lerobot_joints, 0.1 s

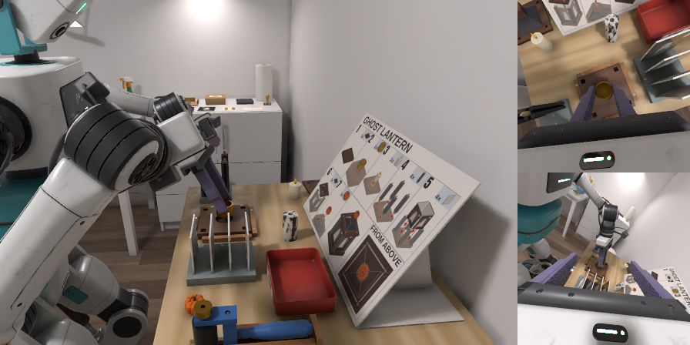R joints 6 57 32 120 -52 92 -65, 338 -244 267, 18 90 -40, 91 0 41, 128. L joints 70 13 -76 113 -129 98 70, 437 -35 62, 41 -15 -90, -35 -94 0, 42. Torso joints 291. Camera 353 -786 469, 21 89 -40, 97 -23 0
{"right_j1.pos": 5.7, "right_j2.pos": 56.6, "right_j3.pos": 32.1, "right_j4.pos": 119.6, "right_j5.pos": -51.9, "right_j6.pos": 91.6, "right_j7.pos": -65.3, "right_grip.pos": 100, "left_j1.pos": 70.4, "left_j2.pos": 13.3, "left_j3.pos": -75.7, "left_j4.pos": 113.2, "left_j5.pos": -129.5, "left_j6.pos": 98.1, "left_j7.pos": 69.9, "left_grip.pos": 33, "t1.pos": 291.4}

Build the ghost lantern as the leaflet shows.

{"right_j1.pos": 5.7, "right_j2.pos": 56.7, "right_j3.pos": 32.1, "right_j4.pos": 119.6, "right_j5.pos": -51.8, "right_j6.pos": 91.6, "right_j7.pos": -65.3, "right_grip.pos": 100, "left_j1.pos": 70.2, "left_j2.pos": 13.3, "left_j3.pos": -76.0, "left_j4.pos": 113.3, "left_j5.pos": -129.8, "left_j6.pos": 98.1, "left_j7.pos": 70.1, "left_grip.pos": 25, "t1.pos": 291.4}
